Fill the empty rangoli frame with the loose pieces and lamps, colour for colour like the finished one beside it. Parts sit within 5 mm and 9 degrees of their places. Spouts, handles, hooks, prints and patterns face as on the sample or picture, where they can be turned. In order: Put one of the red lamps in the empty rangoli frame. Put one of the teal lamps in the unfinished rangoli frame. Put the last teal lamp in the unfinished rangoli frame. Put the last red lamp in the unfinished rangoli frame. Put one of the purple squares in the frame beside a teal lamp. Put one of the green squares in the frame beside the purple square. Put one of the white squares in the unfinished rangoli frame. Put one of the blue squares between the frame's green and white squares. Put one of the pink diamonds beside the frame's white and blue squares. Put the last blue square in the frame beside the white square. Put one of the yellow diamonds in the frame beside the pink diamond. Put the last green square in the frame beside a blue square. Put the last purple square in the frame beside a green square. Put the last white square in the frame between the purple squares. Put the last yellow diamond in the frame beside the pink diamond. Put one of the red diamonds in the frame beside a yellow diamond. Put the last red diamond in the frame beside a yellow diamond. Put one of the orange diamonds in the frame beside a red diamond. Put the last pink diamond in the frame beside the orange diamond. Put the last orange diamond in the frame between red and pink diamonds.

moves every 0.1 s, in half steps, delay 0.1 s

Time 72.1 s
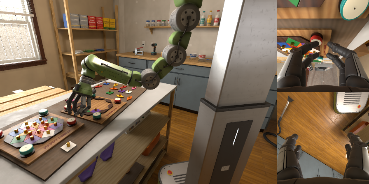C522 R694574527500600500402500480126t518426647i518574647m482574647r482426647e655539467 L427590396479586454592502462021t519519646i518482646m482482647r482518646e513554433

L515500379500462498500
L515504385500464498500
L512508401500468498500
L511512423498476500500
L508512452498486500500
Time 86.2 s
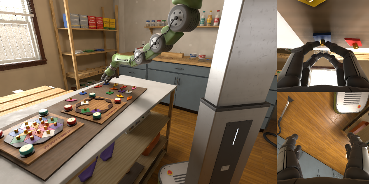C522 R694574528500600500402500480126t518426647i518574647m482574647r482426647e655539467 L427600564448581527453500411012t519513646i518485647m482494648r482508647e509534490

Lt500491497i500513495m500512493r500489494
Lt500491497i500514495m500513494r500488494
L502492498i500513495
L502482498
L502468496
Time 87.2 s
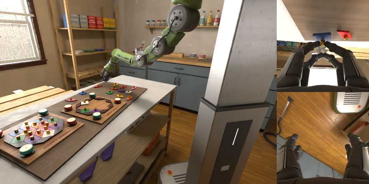C522 R694574527500600500402500480126t518426647i518574647m482574647r482426647e655539467 L426588554445581521465500406008t519511646i518487646m482496646r482507646e512541484

L489496388500458500500
L489500384498456500500
L487500382498456500500
L487500380498456500500
L489500380498456500500
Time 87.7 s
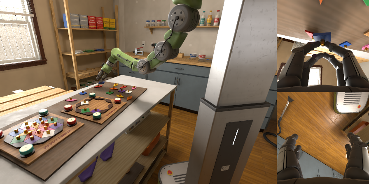C522 R694574527500600500402500480126t518426647i518574647m482574647r482426647e655539467 L423588526441581501499501400008t519511646i518487646m482496646r482507646e516549473

L489498380500456500500
L489500380498454500500
L489500382498454500500
L489500382498456500500
L489500380498456500500
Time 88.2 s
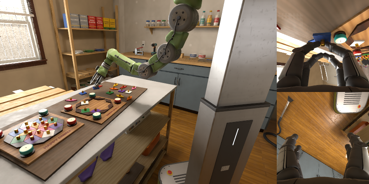C522 R694574527500600500402500480126t518426647i518574647m482574647r482426647e655539467 L420588495446581478538501408008t519511646i518487646m482496646r482507646e515552464

L489498382500456500500
L491498382500456500500
L491498382498456500500
L491498384498456500500
L491502390498458500500
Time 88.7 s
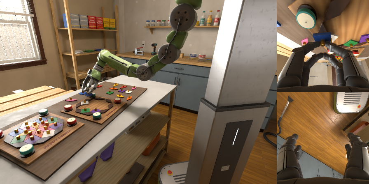C522 R694574527500600500402500480126t518426647i518574647m482574647r482426647e655539467 L417588463459581459571500430008t519511646i518487646m482496646r482507646e511551457

L492508402498464500500
L494516422500472500500
L498524448500482500500
L501524472500490500500
L502518490
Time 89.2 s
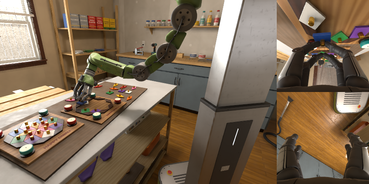C522 R694574527500600500402500480126t518426647i518574647m482574647r482426647e655539467 L415593442472581449587500451008t519511646i518487646m482496646r482507646e507550452

L502510498
hold
hold
hold
L502500498500504500500
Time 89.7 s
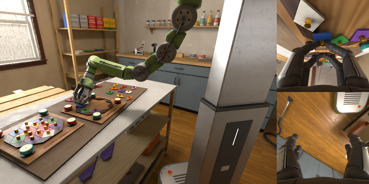C522 R694574527500600500402500480126t518426647i518574647m482574647r482426647e655539467 L415594442472581449587500451008t519511646i518487646m482496646r482507646e507550452

L504502498500506500500
L504504498
L502506498500502500500
L502510498
L502510498
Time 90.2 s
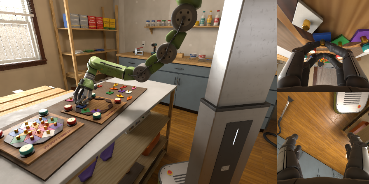C522 R694574527500600500402500480126t518426647i518574647m482574647r482426647e655539467 L415596442470581449586500449008t519511646i518487646m482496646r482507646e508551452

L500506496
L496502496
L498500496
hold
hold
Lt500493497i500509497m500509496r500491496
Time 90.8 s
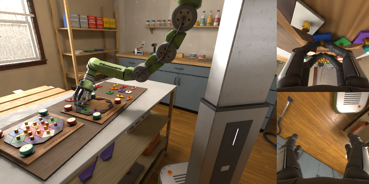C522 R694574527500600500402500480126t518426647i518574647m482574647r482426647e655539467 L415598441470581450586500449010t519512646i518485647m482494647r482508646e507551452

Lt500498499i500503499m500503499r500497499
Lt500501500i500499500m500499500r500501500
Lt500501500i500499500m500499500r500501500
Lt500502500i500498500m500498500r500502500
Lt500503500i500498500m500498500r500502500
Lt500506500i500494500m500493500r500507500
Li500493500m500489500r500508500
Lt500503500i500492500r500507500
Li500494500
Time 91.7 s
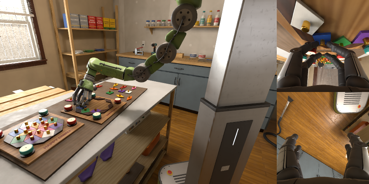C522 R694574527500600500402500480126t518426647i518574647m482574647r482426647e655539467 L415598441470581450586500449023t519518646i518479646m482485646r482516646e507551452

Li500496500m500497500
L502492498r500501500
L500484500
L496474502500504500500i500503500
L490466508502510498500i500505500
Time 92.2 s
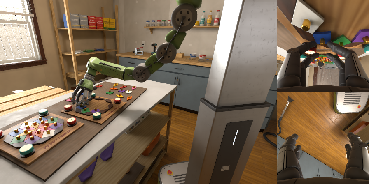C522 R694574527500600500402500480126t518426647i518574647m482574647r482426647e655539467 L414596441470581450586500448027t519518646i518475646m482482646r482518646e507551452

L479466521504520494500i500506500
L464474536506532492500
L450486550508544490500
L441494559508554490500
L437498565508558494500
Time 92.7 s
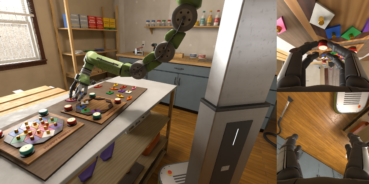C522 R694574527500600500402500480126t518426647i518574647m482574647r482426647e655539467 L403590453462586465564496423021t519518646i518481646m482482646r482518646e500545454

L437498567508560498500
L441502565506558500500
L445504559504554502500
L458510548504544504500
L471514533502532504500
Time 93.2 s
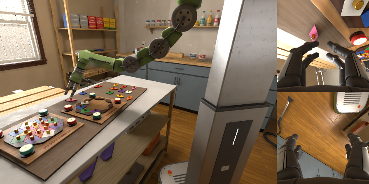C522 R694574527500600500402500480126t518426647i518574647m482574647r482426647e655539467 L388591469453587488523499403021t519518646i518481646m482482646r482518646e491537456

L485512519502520504500
L494506508
hold
hold
hold
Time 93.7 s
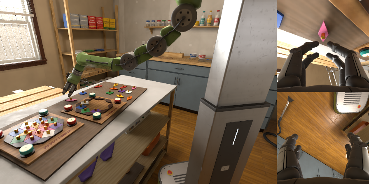C522 R694574527500600500402500480126t518426647i518574647m482574647r482426647e655539467 L384594473450587494511500401021t519518646i518481646m482482646r482518646e490536456

L502506498
L502514498
L502522498
L504524498500502500500
L504520498
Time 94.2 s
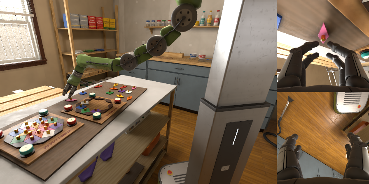C522 R694574527500600500402500480126t518426647i518574647m482574647r482426647e655539467 L384597473450587495511500401021t519518646i518481646m482482646r482518646e490536456

L502512498
hold
hold
hold
hold
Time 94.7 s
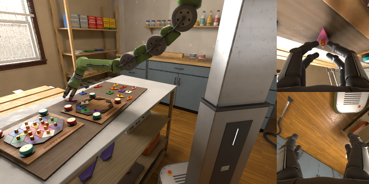C522 R694574527500600500402500480126t518426647i518574647m482574647r482426647e655539467 L384600473450587495511500401020t519518646i518482646m482482646r482518646e490536456

Lt500498500i500502500m500502500r500498500
Lt500496500i500504500m500505500r500496500
Lt500496500
Lt500496500i500504500m500505500r500496500
Lt500496500i500504500m500505500r500496500
Lt500496500i500504500m500505500r500496500
Lt500501500i500499500m500505500r500496500
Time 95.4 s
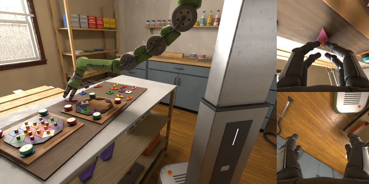C522 R694574527500600500402500480126t518426647i518574647m482574647r482426647e655539467 L384600473450587495511500401010t519513647i518486647m482489647r482512646e490536456

Li500499500m500505500r500496500
Lm500505500r500496500
Lr500495500
Lr500495500
Lt500496499i500506498m500505497r500495498
Lt500498500i500502500m500502499r500497499
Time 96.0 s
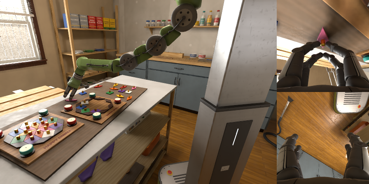C522 R694574527500600500402500480126t518426647i518574647m482574647r482426647e655539467 L384600473450587495511500401012t519514646i518485647m482494647r482507647e490536456

Lt500498500
Lt500498499i500504499m500506498r500494498
Lt500494497i500510496m500511495r500489495
Lt500492496i500514494m500515493r500485493
L502488500
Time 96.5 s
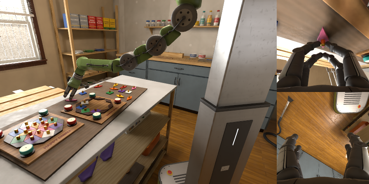C522 R694574527500600500402500480126t518426647i518574647m482574647r482426647e655539467 L384600473450587495511500401009t519512646i518487646m482494647r482506647e490536456

L504476498t500492497
L508460496i500512495
L516450491
L531452481500502500500
L551462470500506500500
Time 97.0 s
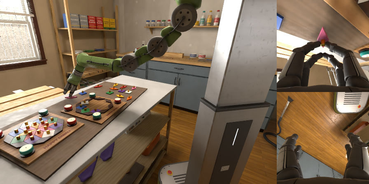C522 R694574527500600500402500480126t518426647i518574647m482574647r482426647e655539467 L386591472450586495510500401008t519512646i518488646m482495647r482506647e494540454

L570480457500508500500
L584492446500508500500
L594500444498510500500
L594500444498510500500
L584506448500508498500
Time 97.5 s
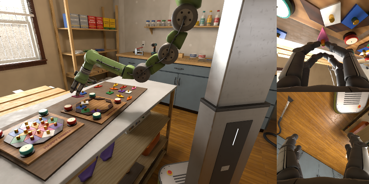C522 R694574527500600500402500480126t518426647i518574647m482574647r482426647e655539467 L407588460449586499502500400008t519512646i518488646m482495647r482506647e514554446

L572512455500508498500
L551522468
L531530481
L516526491500502500500
L506516496
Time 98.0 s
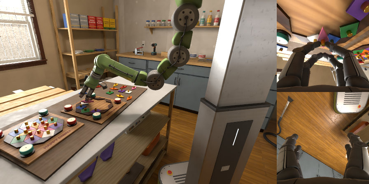C522 R694574527500600500402500480126t518426647i518574647m482574647r482426647e655539467 L421593451450586501497500400008t519512646i518488646m482495647r482506647e526560442

L502508498500500498500
hold
hold
hold
L502500498500502500500
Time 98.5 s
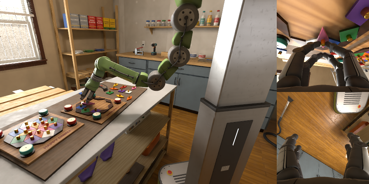C522 R694574527500600500402500480126t518426647i518574647m482574647r482426647e655539467 L421594451450587501497500400008t519512646i518488646m482495647r482506647e526560442

L500502498500504500500
L500506500
L502508500
L502508500
L502508498
